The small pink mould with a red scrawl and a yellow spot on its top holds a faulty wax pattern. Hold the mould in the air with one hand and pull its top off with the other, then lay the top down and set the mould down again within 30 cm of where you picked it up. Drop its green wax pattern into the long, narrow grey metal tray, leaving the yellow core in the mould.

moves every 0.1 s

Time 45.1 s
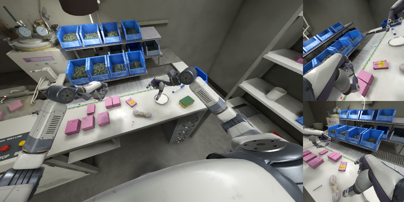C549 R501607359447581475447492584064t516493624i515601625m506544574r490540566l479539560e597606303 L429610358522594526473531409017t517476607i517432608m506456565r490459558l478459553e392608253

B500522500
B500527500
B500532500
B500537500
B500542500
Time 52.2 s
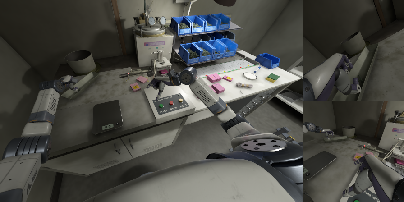C549 R501607359447581475447492584064t516493624i515601625m506544574r490540566l479539560e597606303 L361622392496592539538537415023t517480607i517429608m506455564r490458557l478459552e396593274

L508466486t499513513i498480517m500501507l501502503
L514467479t500513515m500501507l501501505
L524471470i500494506m500500505r500500502
L532475463t499503504m500500503r500500502l500500503
L537478459t500501501m500500502r500500502
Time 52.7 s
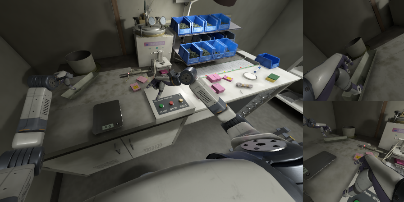C549 R501607360447581475447492584064t516493624i515601625m506544574r490540566l479539560e597606303 L370607381496592539538538416049t517496624i515409625m506456573r490459562l479461558e392600264

L537480458t498501500r500500502l500500502
L532483465t499501500r500500502
L524488473r500500502e495507483
L514493485e496502491
Lr500501501
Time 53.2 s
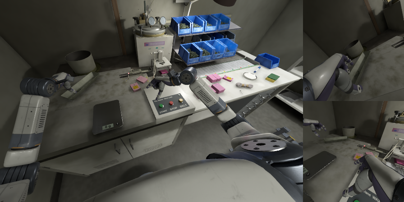C549 R501607360447581475447492584064t516493624i515601625m506544574r490540566l479539560e597606303 L383600366495592539538538416050t515497624i515409625m506456574r490459565l478461560e389605254

L501500499
hold
hold
hold
hold
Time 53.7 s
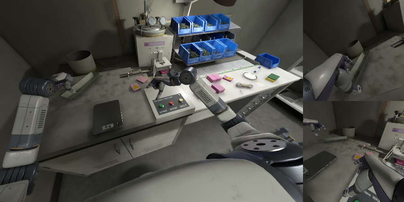C549 R501607360447581475447492584064t516493624i515601625m506544574r490540566l479539560e597606303 L383600366496592539538537415050t515497624i515409625m506456574r490460566l478461560e389605254

hold
hold
hold
hold
hold
